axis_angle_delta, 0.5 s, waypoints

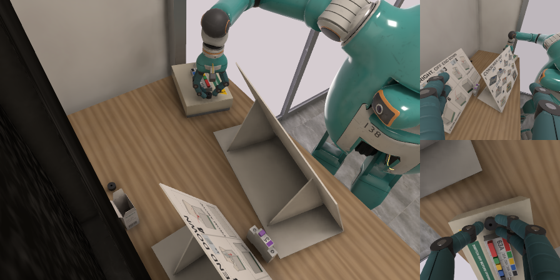R 200 -508 85, 1 0 -100, 60 -80 0, 18, tips 0 -19 145, 12 16 146, -12 16 146. L 452 117 413, -9 -91 -40, -100 10 0, 126, tips 0 75 145, 12 -74 147, -12 -74 147. Base. Camera 818 -150 739, -55 -30 -78, -55 83 7

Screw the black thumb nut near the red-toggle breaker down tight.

right position: -0.2 -0.1 0.5; rotation: -0.01 0.00 1.00 63.4; gripper: 2.2; thumb: 0.0 -0.1 0.1; index: 0.0 0.3 0.0; middle: 0.0 0.3 0.0
base: 0.0 0.0 0.0
